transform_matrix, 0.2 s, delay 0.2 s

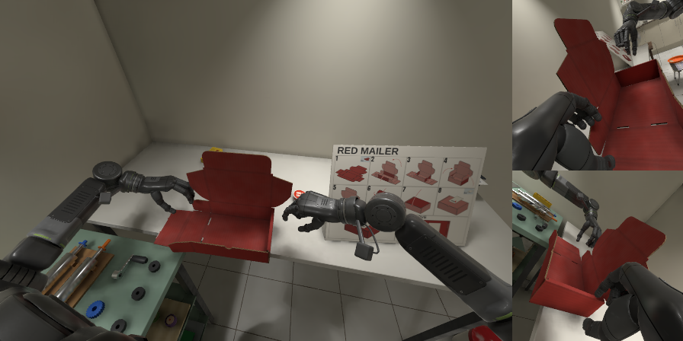R 421 62 932, 4 41 -91, 6 91 41, 21, tips 15 21 125, 15 72 125, 6 44 74, -10 40 66, -22 39 59. L 381 426 896, 7 -47 -88, -60 69 -42, 54, tips 15 -11 125, 21 -80 125, 4 -81 125, -12 -81 122, -28 -84 109. Base. Head 22 38. Camera 92 35 1391, 70 30 -65, 38 -93 -1
right matrix: -0.997 0.064 0.044 0.421 0.077 0.911 0.405 0.062 -0.014 0.407 -0.913 0.932; gripper: 0.021; thumb: 0.015 0.021 0.125; index: 0.015 0.072 0.125; middle: 0.006 0.044 0.074; ring: -0.010 0.040 0.066; little: -0.022 0.039 0.059
left matrix: -0.800 -0.595 0.073 0.381 -0.553 0.685 -0.474 0.426 0.232 -0.420 -0.877 0.896; gripper: 0.054; thumb: 0.015 -0.011 0.125; index: 0.021 -0.080 0.125; middle: 0.004 -0.081 0.125; ring: -0.012 -0.081 0.122; little: -0.028 -0.084 0.109
base: 0.000 0.000 0.000
head: 0.386 0.661

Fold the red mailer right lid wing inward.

right matrix: -0.976 0.219 0.006 0.443 0.186 0.813 0.552 0.040 0.117 0.539 -0.834 0.936; thumb: 0.015 0.022 0.125; index: 0.016 0.071 0.125; ring: -0.010 0.041 0.065; little: -0.021 0.039 0.058
left matrix: -0.861 -0.498 0.098 0.353 -0.507 0.836 -0.210 0.405 0.023 -0.231 -0.973 0.887; gripper: 0.049; thumb: 0.015 -0.016 0.125; index: 0.021 -0.079 0.125; middle: 0.004 -0.078 0.125; ring: -0.012 -0.080 0.122; little: -0.028 -0.081 0.109
